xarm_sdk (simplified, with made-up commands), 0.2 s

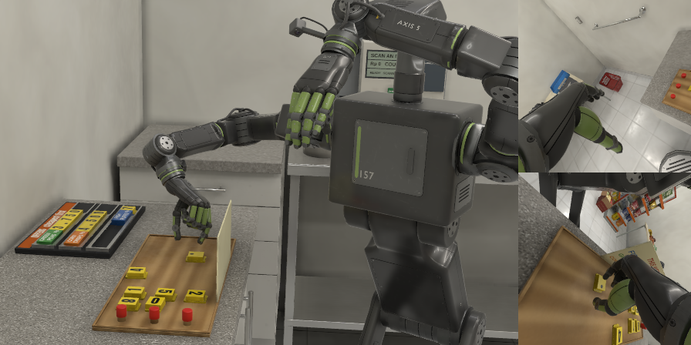R 224 -437 54, 33 8 -94, -26 97 0, 27, tips 15 18 124, 15 76 125, 7 44 74, -10 40 66, -21 39 59. L 427 -9 403, 0 0 -100, -100 0 0, 96, tips 15 12 123, 21 -106 124, 4 -106 125, -13 -107 122, -28 -104 102. Base. Camera 1494 594 671, -80 -53 -27, -56 83 3
right.set_servo_cartesian([224.5, -436.6, 54.0, -179.7, 20.1, -165.1])
right.set_gripper_position(236)
right.move_thumb(15.5, 18.1, 124.3)
right.move_index(15.2, 75.7, 125.0)
right.move_middle(6.7, 43.8, 73.7)
right.move_ring(-9.9, 40.1, 65.8)
right.move_little(-21.1, 39.0, 59.3)
left.set_servo_cartesian([426.6, -8.6, 402.5, 179.9, 0.1, -90.0])
left.set_gripper_position(850)
left.move_thumb(15.1, 12.0, 123.1)
left.move_index(21.1, -105.7, 124.2)
left.move_middle(4.0, -106.2, 125.3)
left.move_ring(-12.5, -106.9, 121.5)
left.move_little(-28.1, -104.4, 102.2)
base.move(0.0, 0.0, 0.0)

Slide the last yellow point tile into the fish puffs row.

right.set_servo_cartesian([235.4, -412.9, 50.5, -179.9, 22.5, -152.0])
right.set_gripper_position(233)
right.move_thumb(15.6, 18.6, 124.3)
right.move_index(15.3, 75.8, 125.0)
right.move_middle(6.7, 43.6, 73.0)
right.move_ring(-10.0, 40.4, 65.6)
right.move_little(-20.7, 39.1, 59.3)
left.set_servo_cartesian([427.3, -8.5, 402.3, 179.9, 0.1, -90.0])
base.move(0.0, 0.1, 0.0)
